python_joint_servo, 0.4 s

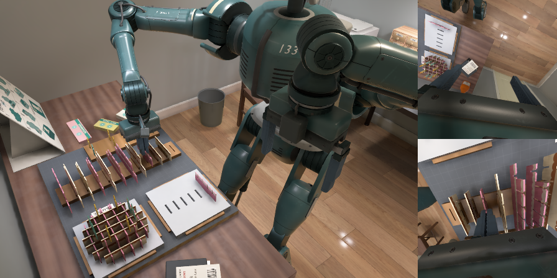R joints 96 56 -117 119 -97 69 -18, 381 -234 70, -1 0 -100, 99 -16 -1, 2. L joints 133 57 -104 103 -63 107 -133, 395 284 382, 0 0 -100, 0 100 0, 110. Torso joints 391. Base. Camera 778 477 771, -53 -56 -64, -73 69 0
right.servo_j([1.684, 0.970, -2.046, 2.069, -1.694, 1.210, -0.309])
right.gripper.move(0.002)
left.servo_j([2.315, 1.003, -1.809, 1.800, -1.092, 1.862, -2.320])
left.gripper.move(0.110)
torso.move(0.391)
base.move(0.000, 0.000, 0.000)

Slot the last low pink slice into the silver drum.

right.servo_j([1.746, 0.888, -1.963, 2.061, -1.585, 1.297, -0.263])
right.gripper.move(0.000)
left.servo_j([2.314, 1.003, -1.809, 1.799, -1.092, 1.862, -2.321])
